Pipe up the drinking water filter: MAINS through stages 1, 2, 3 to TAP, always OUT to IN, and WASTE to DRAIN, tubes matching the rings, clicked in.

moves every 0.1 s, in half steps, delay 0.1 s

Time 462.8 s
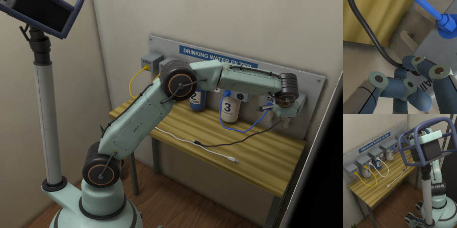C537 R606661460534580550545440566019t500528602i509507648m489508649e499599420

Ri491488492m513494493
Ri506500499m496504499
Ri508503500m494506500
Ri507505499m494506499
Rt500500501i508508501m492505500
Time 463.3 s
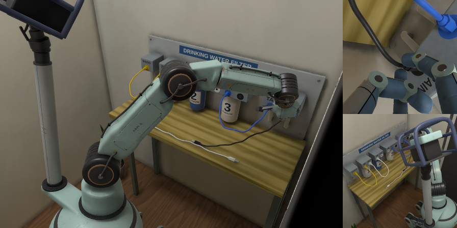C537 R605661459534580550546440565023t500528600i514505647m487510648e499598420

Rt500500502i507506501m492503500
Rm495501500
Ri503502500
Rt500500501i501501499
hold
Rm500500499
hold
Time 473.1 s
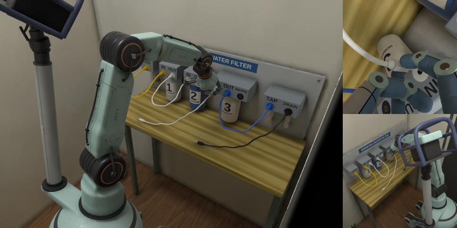C537 R539662506527587541548451573019t500528601i511502643m488503644e460579427

R510498514
R511500515
R511502512
R504502508
R500498503
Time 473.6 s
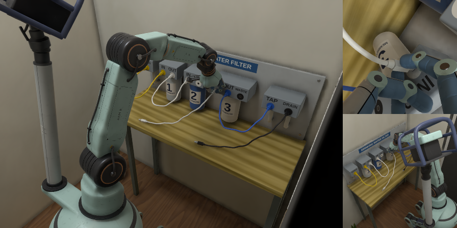C537 R542661510526588540548452574019t500528601i511502643m488503644e463581430

hold
hold
hold
R504500505
R508500510
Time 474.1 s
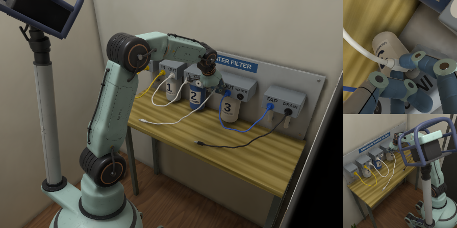C537 R542661510526588540548452573018t500528601i511501643m488502644e463581430

R508500510
R508500510
hold
hold
R500500503
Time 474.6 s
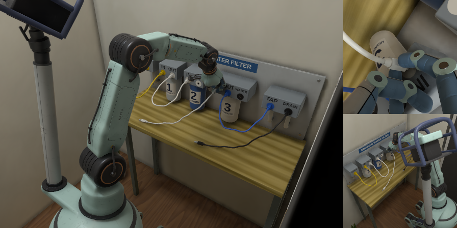C537 R543661512526588540548452574018t500528601i512499642m488499643e464582432

hold
hold
hold
hold
hold
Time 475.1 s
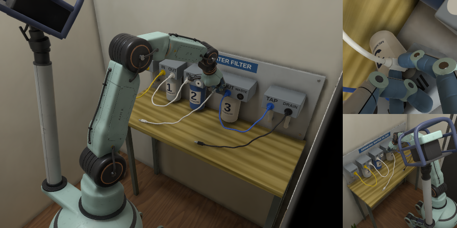C537 R543661512526588540548452573018t500528601i512499642m488499643e464582432

Ri507504499m493504499
hold
Rt500500501i507504499m493504499
Rt500500502i507506502m492506502
R500500500i502505504m498506504
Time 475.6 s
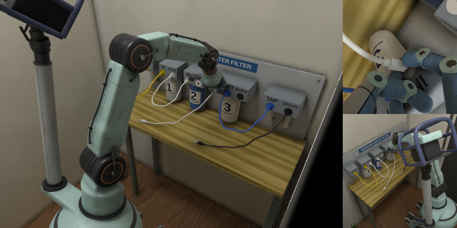C537 R543661512526588540548452573026t500528601i517503641m483503641e464582432

Ri498504503m503505503
Rt500500498i498502503m509506502
Rt500500497m512508501
Ri499500501m511509501
Rm505511502
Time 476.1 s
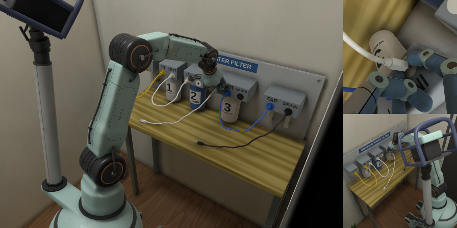C537 R543661512526588540548452573026t500528601i518509645m486507645e464582432

Rt500500501m498511503
Rm491511502
R499500504t500500502m492507500
R491502491506500495500m492504499
R484506477514502490500m491502498
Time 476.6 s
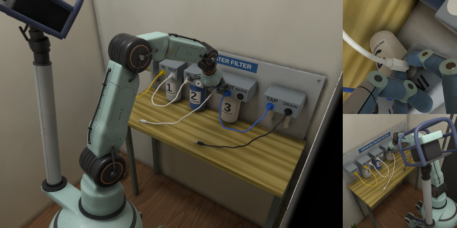C537 R542661511526588540548452573027t500528601i518508646m486509646e464582431

R479506468516502492500t500500501m494499499
R480504469513502492500i500501501m500498501
R488504482507502493500i499501501m504499502
Rm505499502
hold
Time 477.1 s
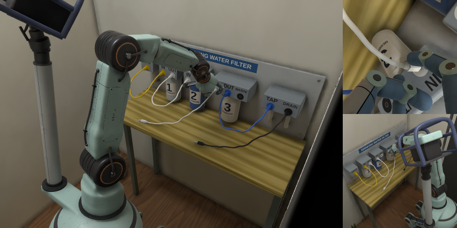C537 R539662505534580549545440566031t500528602i517509646m480510646e456577424

hold
Ri492496501m508496501
hold
Ri492495500m508495500
Ri495497499m506497499
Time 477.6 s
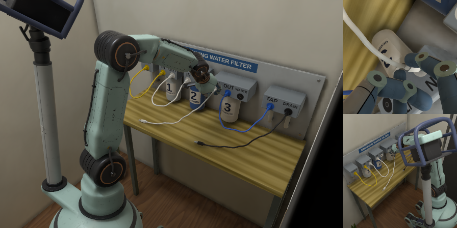C537 R538662505534580549545440566022t500528603i512507648m487507648e456577424

Ri493496497m506497498
Ri490495495m509496496
Ri487494494m512494495
Ri485493492m514494493
Ri483494490m516494491
Rm517495491
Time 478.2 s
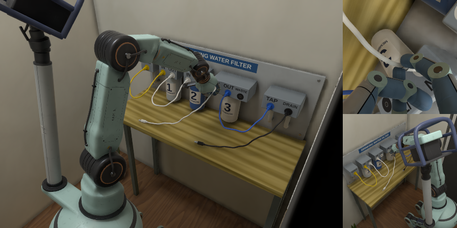C537 R539662506534580550545440566017t500528603i510504648m490504648e456577424

hold
hold
R504498505
R508494513
R511494515t500500498i496502499m503502499
R512496518i494507499m505507499
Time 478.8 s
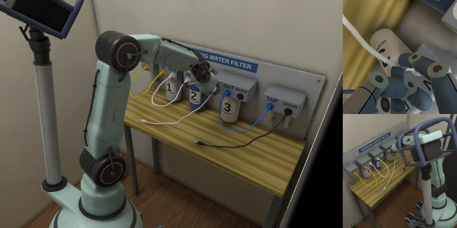C537 R539662507534580549545440566015t500528603i510500647m491500647e457578425

R512498518t500500499i492511499m506512499
R512498518t500500501i493511500m505512500
R512500518i493512501m506512500
hold
R504502505
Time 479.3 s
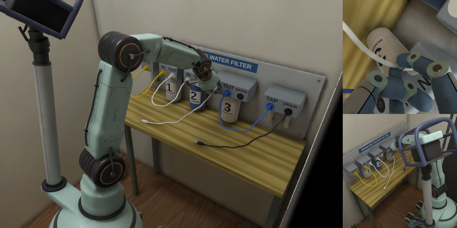C537 R541661509534580549546441566016t500528602i509498645m489498645e459579427

R497504493
R494504488
R492504487t500499498i498502499m506502499
Ri496498497m510497497
R498500496i495493495m512493496
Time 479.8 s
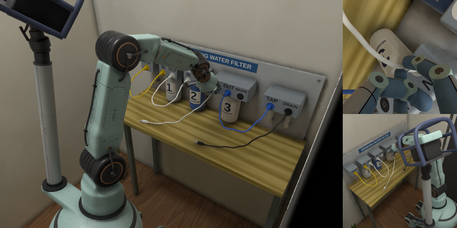C537 R539662506534580549545440566020t500528601i509508649m489508649e456577425

Rt500500501i493490494m512492495
Ri490489492m513489492
Rt500501502i487489491m513488491
Ri508503500m492504500
Ri507505500m494506500
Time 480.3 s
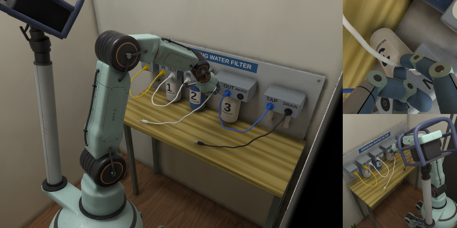C537 R539661506535580550545440566015t500528601i510503647m492504648e456577424

Rt500499498i506506499m495507499
Ri508507501m493506500
Rm492504500
Rm494502500
Ri502502500
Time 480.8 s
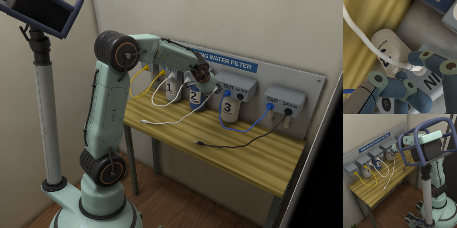C537 R539662506534580549545440566031t500527600i520511647m482512648e456577424

Rm498500499
Rt500501501
Rt500501502
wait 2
R489482488
R478466475500496500500
R470470469499484502500
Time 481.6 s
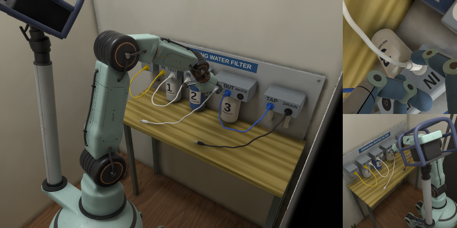C537 R538660505534580549545440566036t500529602i521512647m479513647e455577423

R469484471499470502500
R469502471499464502500
R471514472499464502500
R475524473499464502500
R480530473497464500500
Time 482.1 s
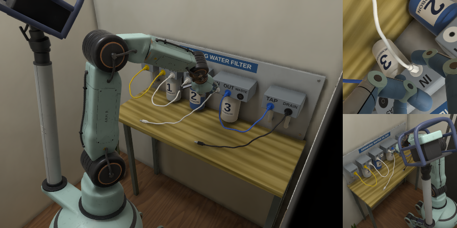C537 R529657497520580556527440575036t500528602i522512647m479513647e449575418

R482536470497462500500
R486534468499464502500
R489534468499464502500
R490536466500462500500
R493534465498464499500
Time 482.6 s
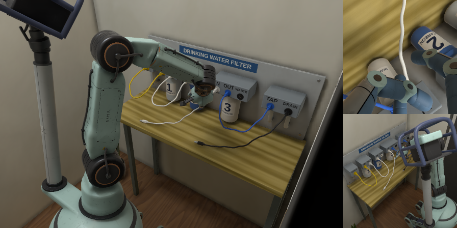C537 R524666489499581559500441581036t500528602i522513647m479513647e454576420

R493536465497464500500
R494538464497464500500
R495540462499464502500
R495540462500464500500
R498542462498462499500
